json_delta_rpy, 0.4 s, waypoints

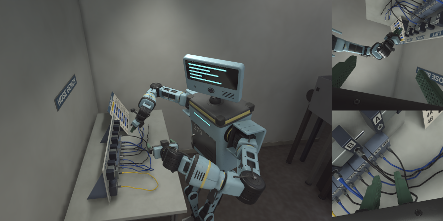R 437 -383 231, 33 -38 -87, -77 -63 -1, 24. L 437 106 451, -15 -93 -33, 99 -15 0, 110. Base. Camera 761 833 1085, -39 -78 -49, -90 44 1

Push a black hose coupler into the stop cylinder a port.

{"right": {"position": {"x": -84.2, "y": -111.6, "z": -38.3}, "rotation": {"roll": 0.1, "pitch": -0.1, "yaw": -20.6}}, "left": {"position": {"x": -0.1, "y": -0.1, "z": 0.2}, "rotation": {"roll": 0.2, "pitch": 0.0, "yaw": 0.0}}, "base": {"forward": 0.1, "left": 0.0, "turn_left": 0.0}}
